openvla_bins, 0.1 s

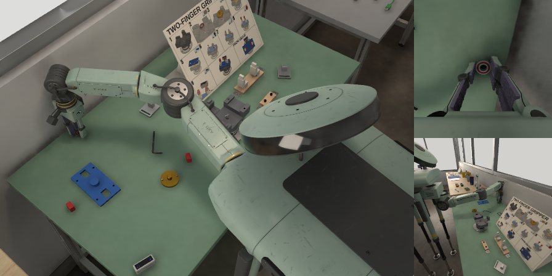R -441 -27 1455, 0 60 80, -83 -45 34, 29. Base. Camera 1173, 0 -60 -80

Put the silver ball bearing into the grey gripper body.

131 125 123 128 128 128 41 128 128 128
